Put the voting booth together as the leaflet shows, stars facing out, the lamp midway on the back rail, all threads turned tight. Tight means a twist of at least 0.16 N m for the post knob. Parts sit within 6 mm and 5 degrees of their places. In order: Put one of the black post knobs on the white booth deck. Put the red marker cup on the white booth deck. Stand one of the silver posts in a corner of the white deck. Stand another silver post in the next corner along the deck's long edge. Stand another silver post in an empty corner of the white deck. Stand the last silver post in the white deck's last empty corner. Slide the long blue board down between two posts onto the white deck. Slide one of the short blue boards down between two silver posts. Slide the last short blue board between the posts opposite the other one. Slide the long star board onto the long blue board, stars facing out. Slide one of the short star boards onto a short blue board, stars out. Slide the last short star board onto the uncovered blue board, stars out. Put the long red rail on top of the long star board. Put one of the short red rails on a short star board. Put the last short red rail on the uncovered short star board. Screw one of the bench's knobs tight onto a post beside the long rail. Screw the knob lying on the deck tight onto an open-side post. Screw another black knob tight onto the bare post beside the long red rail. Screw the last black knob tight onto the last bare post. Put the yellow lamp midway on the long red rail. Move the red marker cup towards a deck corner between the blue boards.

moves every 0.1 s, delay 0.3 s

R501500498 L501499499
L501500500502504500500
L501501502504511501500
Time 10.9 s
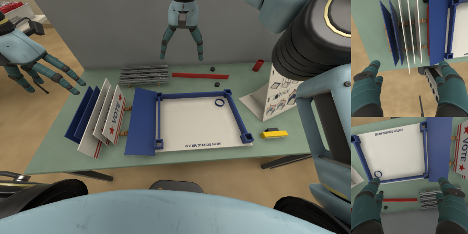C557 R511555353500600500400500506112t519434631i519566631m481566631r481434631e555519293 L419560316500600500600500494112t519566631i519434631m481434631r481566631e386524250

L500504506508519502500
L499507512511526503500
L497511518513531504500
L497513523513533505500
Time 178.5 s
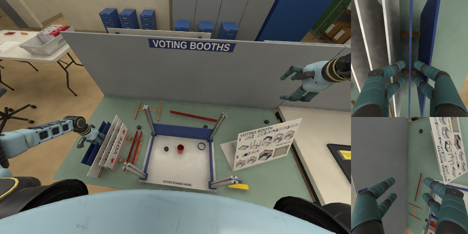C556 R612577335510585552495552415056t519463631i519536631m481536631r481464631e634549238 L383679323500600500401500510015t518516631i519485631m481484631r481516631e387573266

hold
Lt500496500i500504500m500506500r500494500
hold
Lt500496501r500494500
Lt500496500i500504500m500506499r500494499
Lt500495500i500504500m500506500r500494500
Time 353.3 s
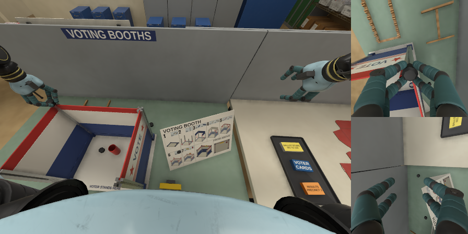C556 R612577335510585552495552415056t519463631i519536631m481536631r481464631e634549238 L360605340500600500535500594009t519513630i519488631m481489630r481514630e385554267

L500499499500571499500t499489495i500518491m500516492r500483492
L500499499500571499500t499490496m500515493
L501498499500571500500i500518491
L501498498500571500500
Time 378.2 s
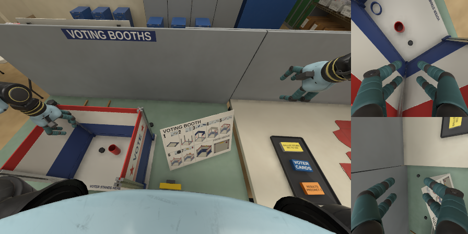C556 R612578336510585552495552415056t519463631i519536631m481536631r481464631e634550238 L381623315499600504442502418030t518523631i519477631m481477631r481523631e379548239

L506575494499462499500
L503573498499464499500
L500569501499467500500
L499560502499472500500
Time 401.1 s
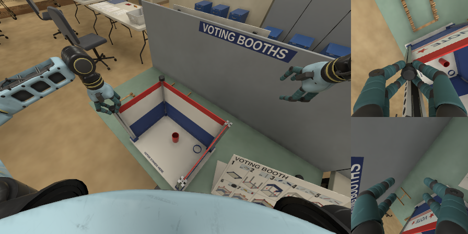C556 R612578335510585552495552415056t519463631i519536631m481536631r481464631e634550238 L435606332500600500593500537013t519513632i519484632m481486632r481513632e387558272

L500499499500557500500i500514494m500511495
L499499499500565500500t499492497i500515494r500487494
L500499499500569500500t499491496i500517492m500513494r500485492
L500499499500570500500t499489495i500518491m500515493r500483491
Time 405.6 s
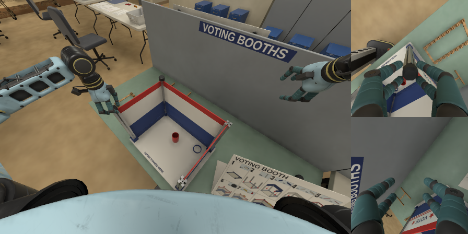C556 R612578335510585552495552415056t519463631i519536631m481536631r481464631e634550238 L435606332500600501475499597026t519521631i519479631m481479631r481521631e386557272

L499499499500430499500
L499500499500430499500
L500500499500429500500
L500500499500429500500
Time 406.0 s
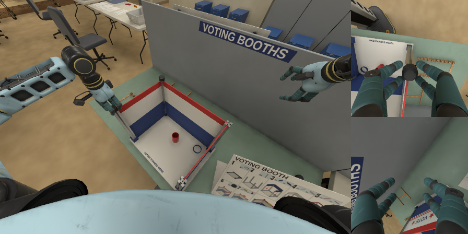C556 R612578335510585552495552415056t519463631i519536631m481536631r481464631e634550238 L435606332499600500414499550025t519520631i519479631m481479631r481520631e387557272

L500499499501429500500
L500499499501430500500
L499499499501430500500
L500500499500429499500e500497501
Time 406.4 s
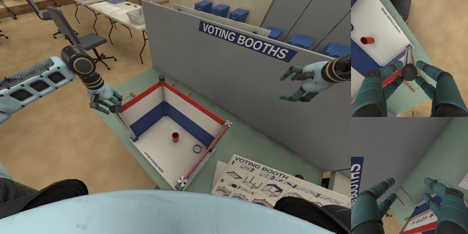C556 R612578335510585552495552415056t519463631i519536631m481536631r481464631e634550238 L435606332500600500403500475025t519520631i519479631m481479631r481520631e387557273

L500500499500429499500
L500500499500429499500
L499499498500429500500
L499499498501429500500
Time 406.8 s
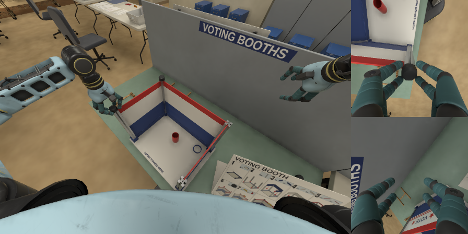C556 R612578335510585552495552415056t519463631i519536631m481536631r481464631e634550238 L435605332499600500449500414025t519520631i519479631m481479631r481520631e387557272

L499499498501430500500
L500500499501430500500
L500500499500430500500
L500500499500429500500
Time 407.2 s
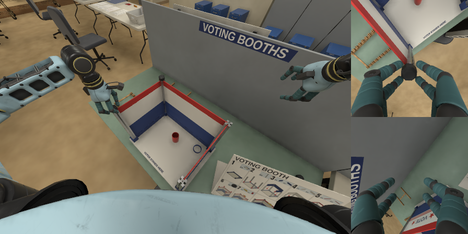C556 R612577335510585552495552415056t519463631i519536631m481536631r481464631e634550238 L435605332500600500526500403025t519520631i519479631m481479631r481520631e387556272

L500500499500429500500e501498502
L500500499501429500500
L499499499501429500500
L499499499501441500500
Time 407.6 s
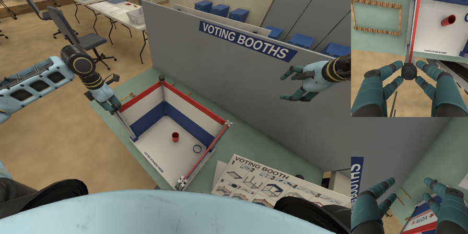C556 R612577335510585552495552415056t519463631i519536631m481536631r481464631e634550238 L435605332500600500586500449025t519520631i519479631m481479631r481520631e387557272

L499499499500462500500
hold
hold
hold
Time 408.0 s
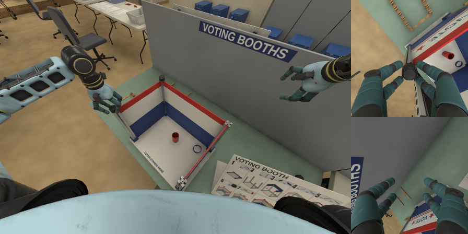C556 R612578335510585552495552415056t519463631i519536631m481536631r481464631e634550238 L435605332500600501597500523025t519520631i519479631m481479631r481520631e387557272

hold
L500500498t500495500i500504500m500505500r500495500
L500500498500501500500
Lt500495500
L500500499500502500500t500495500i500504500m500505500r500495500
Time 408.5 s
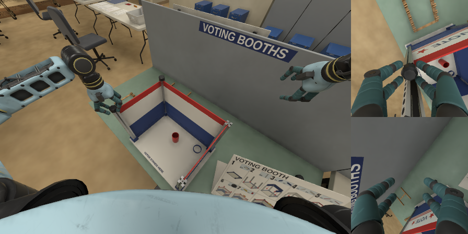C556 R612578335510585552495552415056t519463631i519536631m481536631r481464631e634550238 L435605332500600500592500538025t519520631i519479631m481479631r481520631e387557272

Lt500495500i500504500m500505500r500495500
L500499499t500499500
L500499499500501500500t500501500i500499500m500499500r500495500
L500499499500505500500t500495498i500505498m500506498r500495498
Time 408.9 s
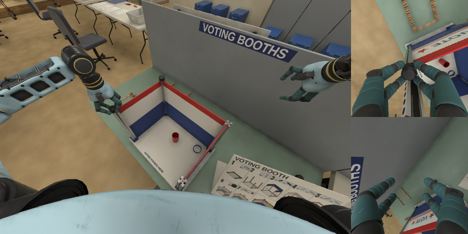C556 R612578335510585552495552415056t519463631i519536631m481536631r481464631e634550238 L435606332500600500593500538017t519516631i519483631m481484631r481516631e387557272

L500500499500521500500t500489496i500512496m500513495r500489495
L499500499500540500500i500515494m500516493r500488494
L499499498500557500500m500514494
L499499498500566500500t499491496i500514494m500514494r500488494
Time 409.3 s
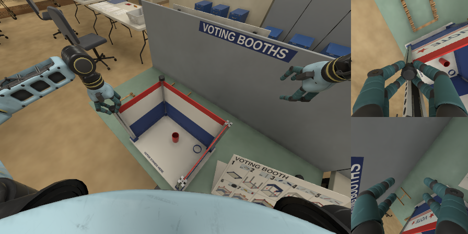C556 R612578335510585552495552415056t519463631i519536631m481536631r481464631e634550238 L435605332499600500593500535015t519514631i519483631m481485631r481512631e387557273

L500499498500569500500t499489496i500516494m500515494r500486494
L500499499500570500500t499488495i500518493m500517493r500485493e500496501
L500499499500571500500i500518492m500518492r500483492
L500499499500571500500
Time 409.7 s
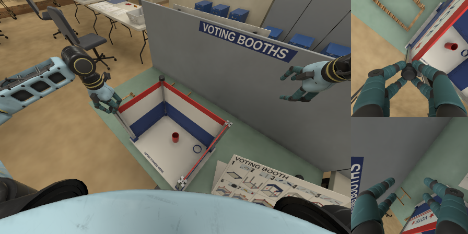C556 R612578335510585552495552415056t519463631i519536631m481536631r481464631e634550238 L435606332499600500600501494010t520512631i519486630m481488630r481511630e387557272

L500499499499571500500
L500499499499571500500
L500499499500571500500
L500499499500571500500
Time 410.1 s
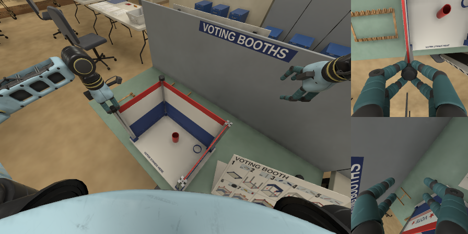C556 R612578335510585552495552415056t519463631i519536631m481536631r481464631e634550238 L435606332499600501567501425008t520511630i519487630m481489630r481510630e386556272

L500499498500570500500
L500499498500570500500
L500499499500571500500
L500499499500571500500e501497502
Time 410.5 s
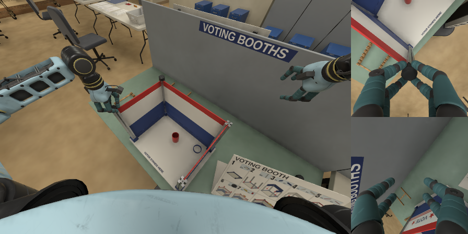C556 R612578335510585552495552415056t519463631i519536631m481536631r481464631e634550238 L435606332500600501484501401008t520511630i519487630m481489630r481510630e387557272

L500499499500571501500
L500499499500571501500
L500499498500571501500
L500499498500571500500
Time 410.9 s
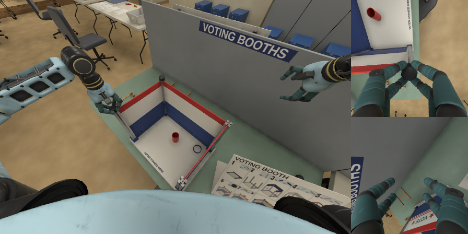C556 R612578335510585552495552415056t519463631i519536631m481536631r481464631e634550238 L435606332500600501419501441008t520511630i519487630m481489630r481510630e387557272

L500499498500571500500
L499499499500571500500
L500499499500571501500
L500499499500570501500e500498501
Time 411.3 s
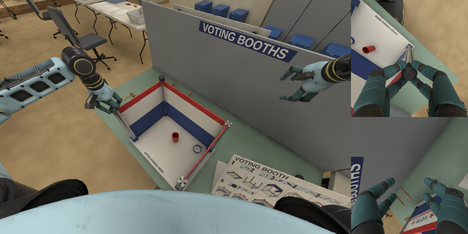C556 R612578335510585552495552415056t519463631i519536631m481536631r481464631e634550238 L435606332500600501401500515008t520511630i519487630m481489630r481510630e386557272

L500499499500570501500
L500499499500571500500
L500499499500571500500
L500499499500567500500
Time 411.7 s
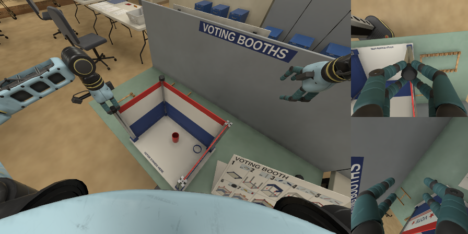C556 R612578335510585552495552415056t519463631i519536631m481536631r481464631e634550238 L435606332500600501441499581008t520511630i519487630m481489630r481510630e387557272

L499499498500549500500
hold
L499499498500511500500
L500499499
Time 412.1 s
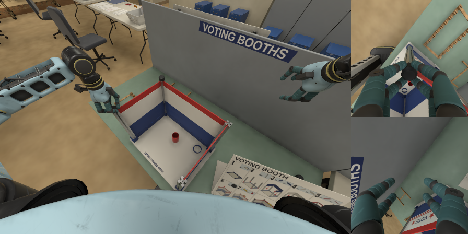C556 R612578335510585552495552415056t519463631i519536631m481536631r481464631e634550238 L435606332500600501515499599008t520511630i519487630m481489630r481510630e387557272

hold
hold
Lt499490496i500515493m500515493r500486493
Lt499498498i500506497m500505497r500495497
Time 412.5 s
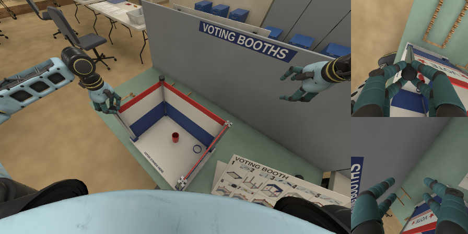C556 R612578335510585552495552415056t519463631i519536631m481536631r481464631e634550238 L435606332500600500538500593008t520511630i519487630m481489630r481510630e386557272

Lt499507500i500496500m500495500r500506500
L500499499500497501500t499510501i500493501m500491501r500510501
L500499499500479501500t499509501i500492501m500490501r500510501
L500499499500457500500i500493501m500491501r500508501
L500500499500440500500t500502500i500497500m500496500r500503500e500498501
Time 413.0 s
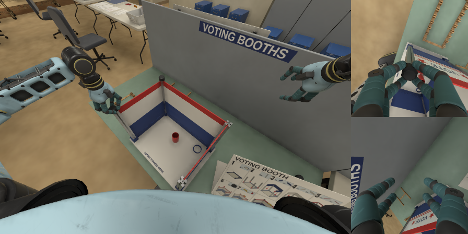C556 R612578335510585552495552415056t519463631i519536631m481536631r481464631e634550238 L435606332500600500538500593011t519513630i519486630m481487630r481512630e387557272

L499500499500432500500m500499500
L499499499500430500500t500499500i500501500m500501500
L499499499501430500500
L500499499501430500500m500501500
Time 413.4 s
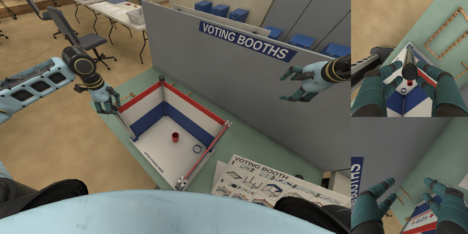C556 R612578335510585552495552415056t519463631i519536631m481536631r481464631e634550238 L435606332500600500494500600027t519522631i519478631m481478631r481521631e387557272

L500499499501430500500
L500500499500429500500
L500500499500429500500
L500500499500429500500e500498501
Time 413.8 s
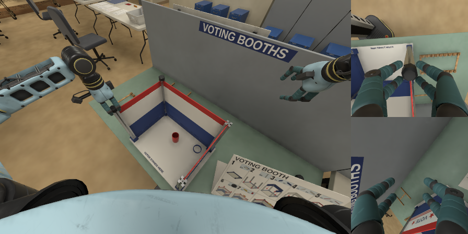C556 R612578335510585552495552415056t519463631i519536631m481536631r481464631e634550238 L435606332499600501425499567025t519521631i519479631m481479631r481521631e387556272

L500499499500429500500
L499499499501429500500
L499499499501429500500
L499499499501430500500
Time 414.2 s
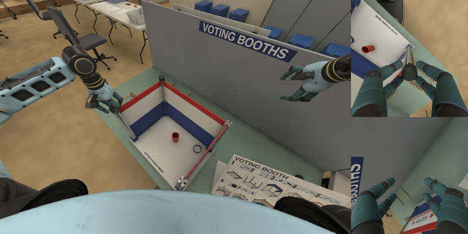C556 R612578335510585552495552415056t519463631i519536631m481536631r481464631e634550238 L435606332499600500400499494025t519521631i519479631m481479631r481521631e387557273

L500499499501430499500
L500500499500430499500
L500500499500429500500
L500500498500429500500e501498502
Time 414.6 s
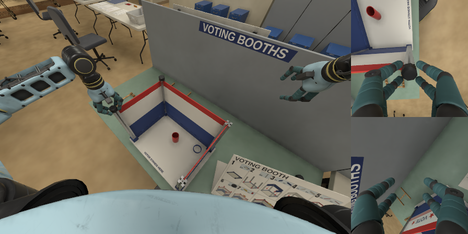C556 R612578335510585552495552415056t519463631i519536631m481536631r481464631e634550238 L435606332499600500434500425025t519521631i519479631m481479631r481521631e387557273

L500499498501429500500
L499499499501429500500
L499499499501429500500
L499499499501430500500
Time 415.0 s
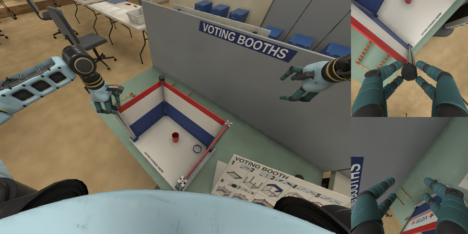C556 R612578335510585552495552415056t519463631i519536631m481536631r481464631e634550238 L435606332499600500506500400025t519521631i519479631m481479631r481521631e387557273

L500500499501430500500
L500500499500430500500
L500500499500429500500
L500499499500429500500e501498502
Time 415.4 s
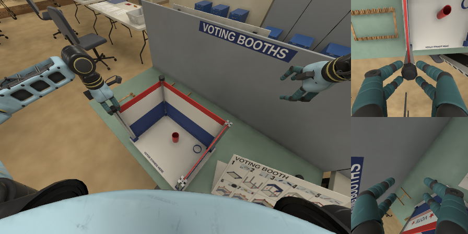C556 R612578335510585552495552415056t519463631i519536631m481536631r481464631e634550238 L435605332500600500568500427025t519521631i519479631m481479631r481521631e387557273

L500499498501433500500
L500499498501451500500
hold
L499500499500489500500
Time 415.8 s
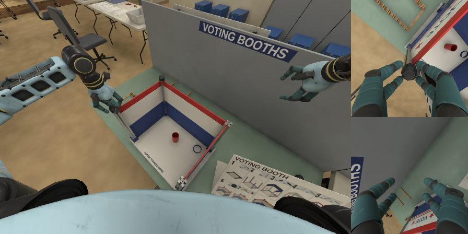C556 R612578335510585552495552415056t519463631i519536631m481536631r481464631e634550238 L435606332500600500600500496025t519521631i519479631m481479631r481521631e387557273

hold
hold
L500499499
hold
